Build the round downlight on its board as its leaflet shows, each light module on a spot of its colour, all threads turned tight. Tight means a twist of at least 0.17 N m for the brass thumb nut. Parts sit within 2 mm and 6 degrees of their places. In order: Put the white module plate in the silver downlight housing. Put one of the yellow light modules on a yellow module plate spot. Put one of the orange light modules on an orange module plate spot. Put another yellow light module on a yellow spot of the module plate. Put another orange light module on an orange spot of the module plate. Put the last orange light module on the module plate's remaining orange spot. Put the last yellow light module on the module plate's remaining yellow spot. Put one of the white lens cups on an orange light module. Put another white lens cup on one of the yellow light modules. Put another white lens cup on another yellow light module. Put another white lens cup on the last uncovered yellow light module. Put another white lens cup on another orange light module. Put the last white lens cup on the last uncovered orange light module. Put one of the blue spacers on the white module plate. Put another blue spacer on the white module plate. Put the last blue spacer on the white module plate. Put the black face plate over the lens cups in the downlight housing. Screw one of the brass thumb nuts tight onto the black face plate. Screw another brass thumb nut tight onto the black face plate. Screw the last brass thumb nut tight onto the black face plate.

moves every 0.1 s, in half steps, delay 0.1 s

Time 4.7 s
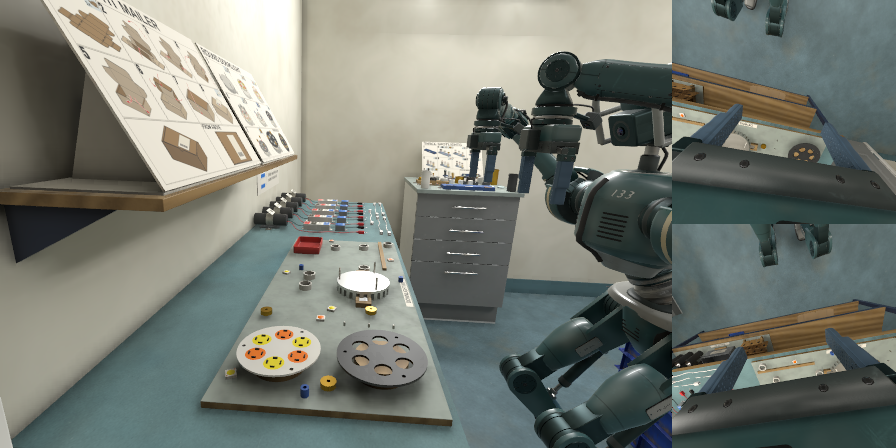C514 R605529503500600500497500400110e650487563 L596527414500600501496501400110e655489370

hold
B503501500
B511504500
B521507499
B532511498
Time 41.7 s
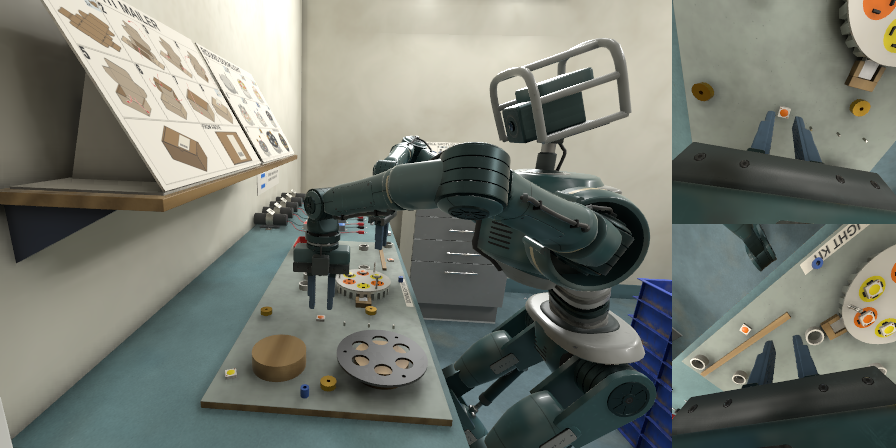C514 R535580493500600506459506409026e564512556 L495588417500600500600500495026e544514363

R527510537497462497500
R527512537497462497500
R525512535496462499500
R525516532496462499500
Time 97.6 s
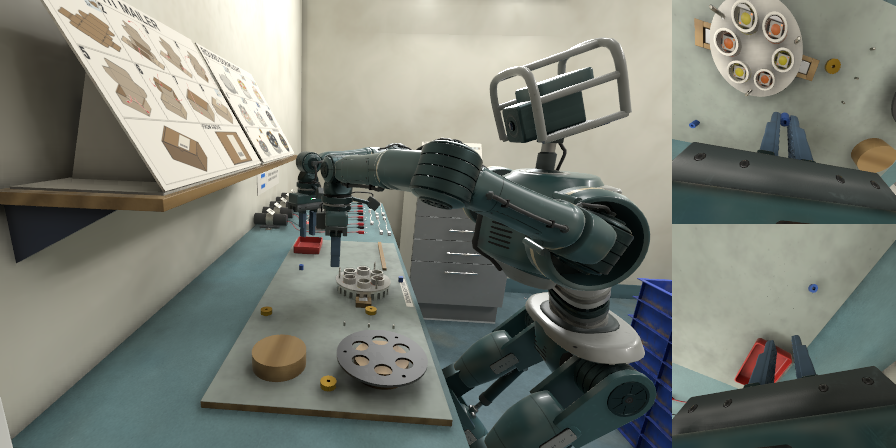C514 R480577505500600500426500433023e548519536 L502574446500600500498500400012e538514382

L506508551500504500497
L505510534500504500497
L502510515502502501497
L500508506502500501497
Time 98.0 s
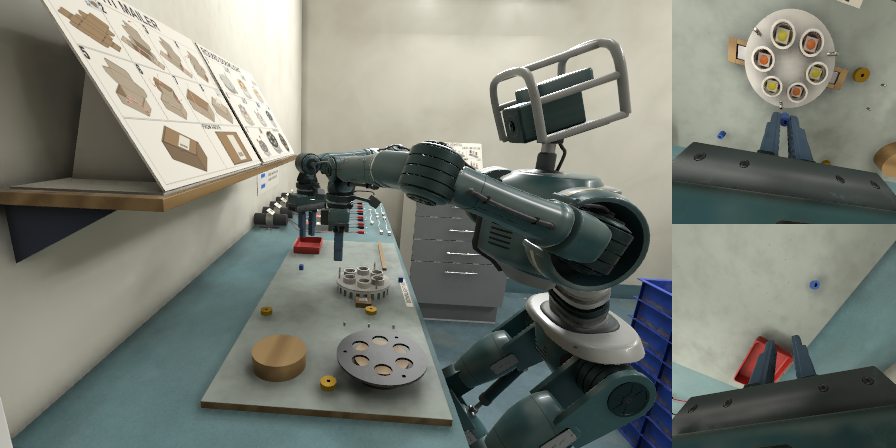C514 R480577506500600500426500433023e548519536 L504576456500600499495499400012e537515389

L498504499500500500497
L500502500500500500497
L500500500500500500497
L500500500500500500497
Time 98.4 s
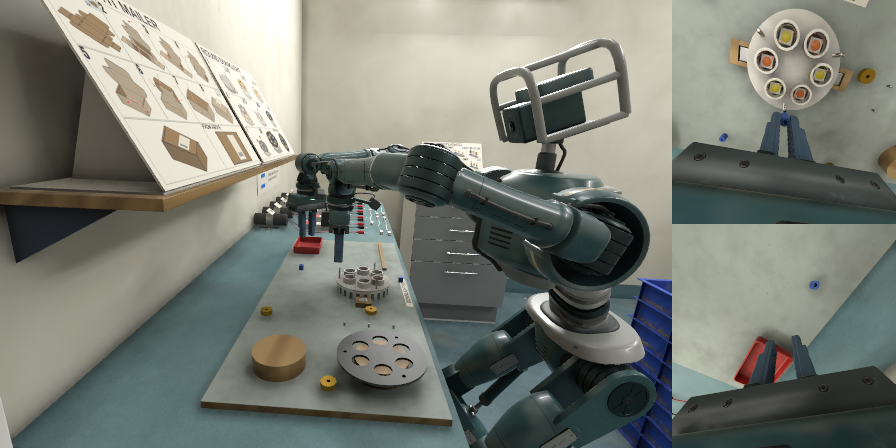C514 R480577505500600500426500433023e548519536 L504577456500600500495500400012e537516389

L500500500500500500497
L500500500500500500497
L500502500500500500497
L500512500500500500497
L500522500500500500497
L500520497500500500497
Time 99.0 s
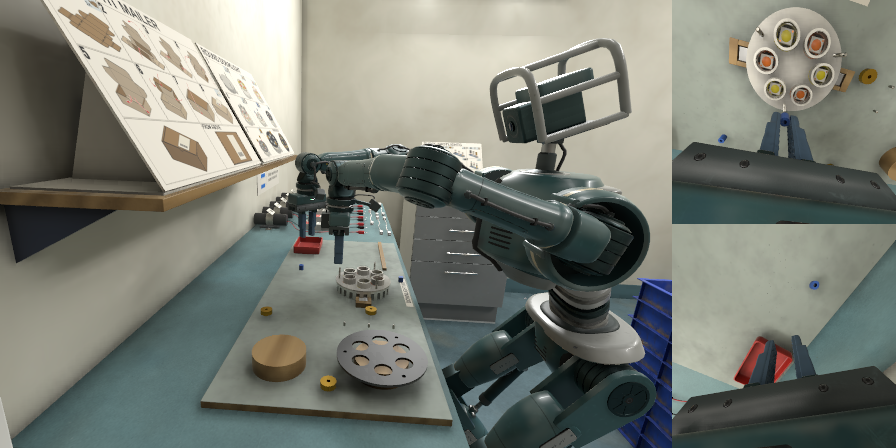C514 R480577505500600500426500433023e548519536 L504579456500600500495500400012e537516389

L501514498500500500497
L500512500500500500497
L500510500500500500497
L500506500500500500497
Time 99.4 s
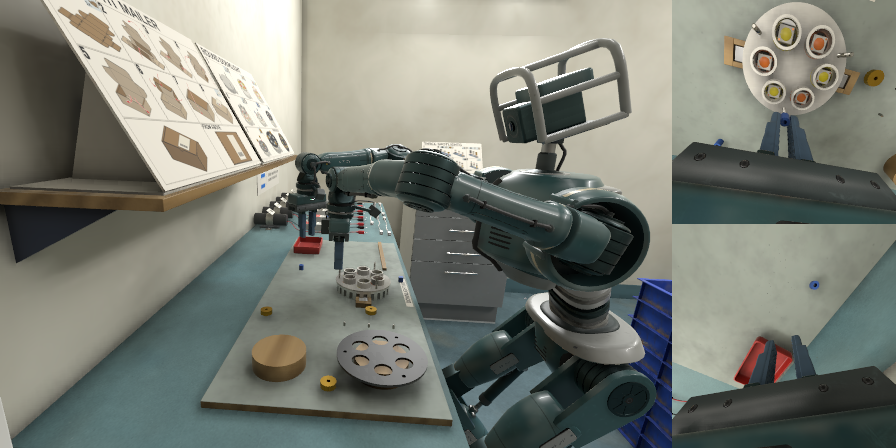C514 R480577505500600500426500433023e548519536 L504582456500600500495500400012e536518389

L500502500500500500497
L500500500500500500497
L500500500500500500497
L500502500500500500497
L498510499500500500497
L500520500500500500497
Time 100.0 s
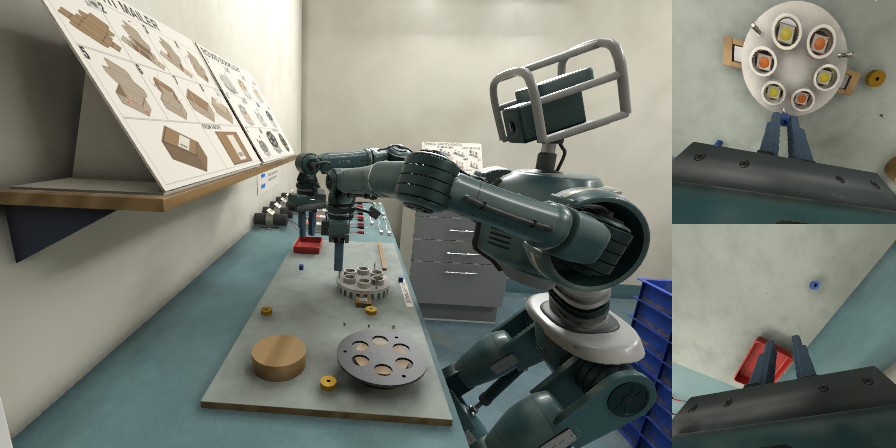C514 R480577505500600500426500433023e548519536 L504582456500600500495500400012e536518389

L500524500500500500505
L500522500
L500516500
L500510500500500500510
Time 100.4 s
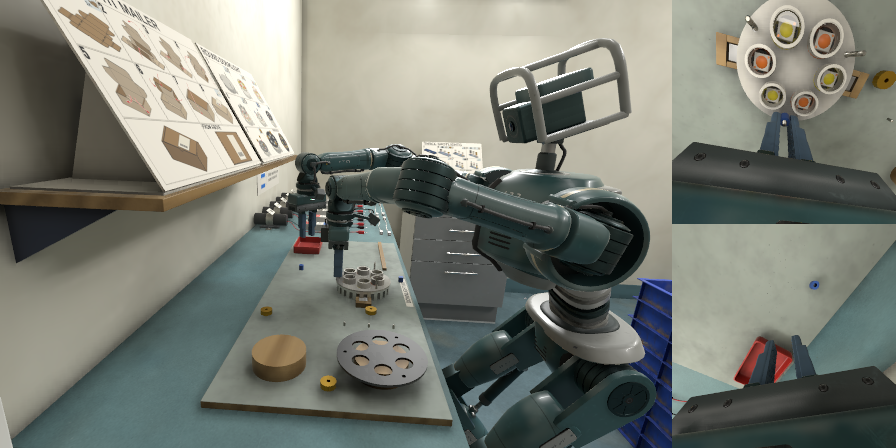C514 R480577505500600500426500433023e548519536 L504587456500600500495500400012e535521389

L500506500500500500507
hold
hold
L500496500
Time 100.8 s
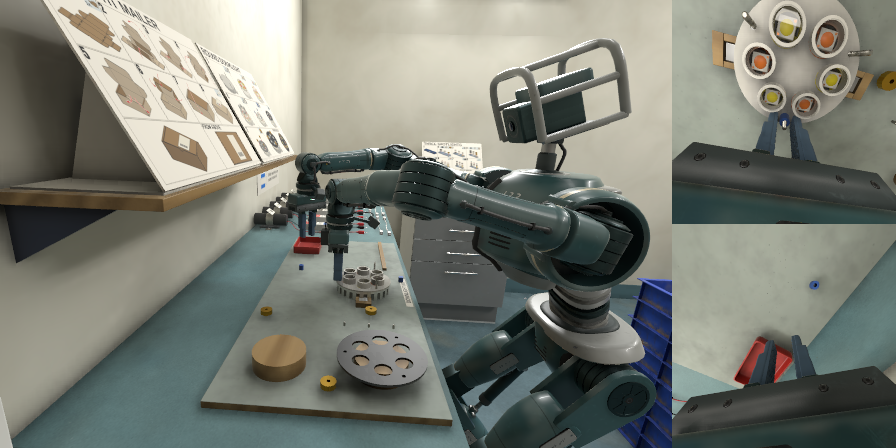C514 R480577505500600500426500433023e548519536 L504589456500600500495500400019e535521389

L500482500
L500464500
L500450497e510472495
R498500496 L502448489e511468491
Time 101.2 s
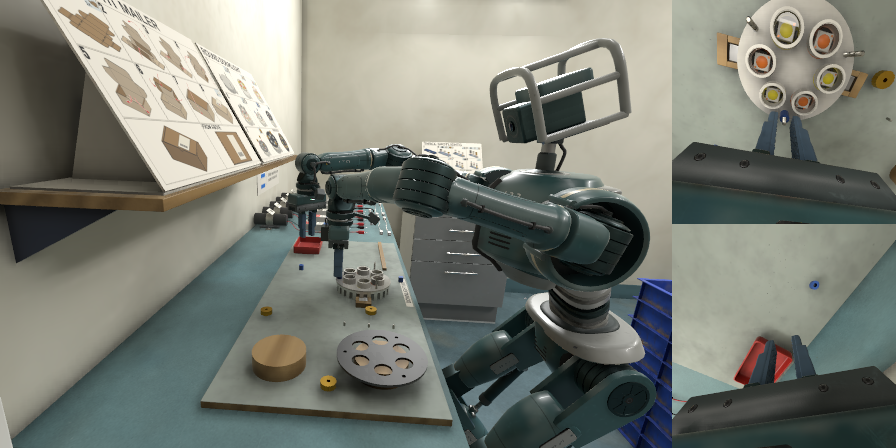C514 R480577505500600500426500433023e548519536 L504585456500600500495500400019e535520389

R497500479 L508462464
R497502458e493496475 L514480438500500500540
R497510434e487498460 L518490412500500500540
R495516421e484504449 L522496399500500500540
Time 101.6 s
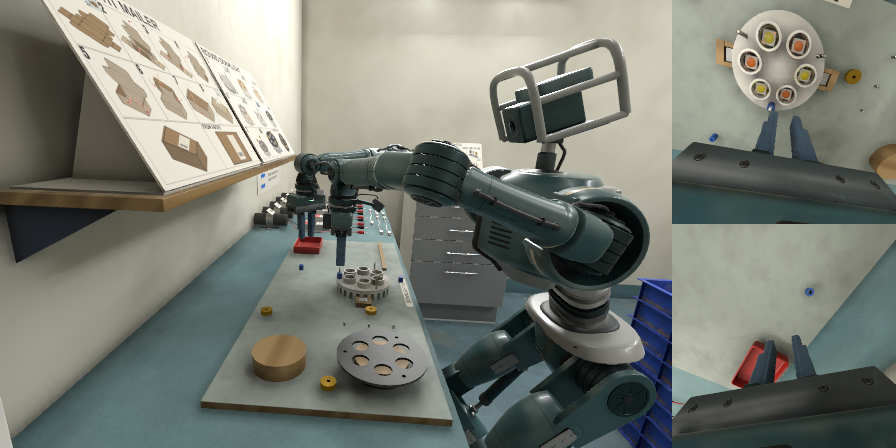C514 R479577501500600500426500433023e547519533 L505576449500600500495500400024e538514381

R495528424 L521498394500500500537
R496534438 L523500392
R499536462 L524500394
R499530483499498502500 L524502394500500497500e552510413
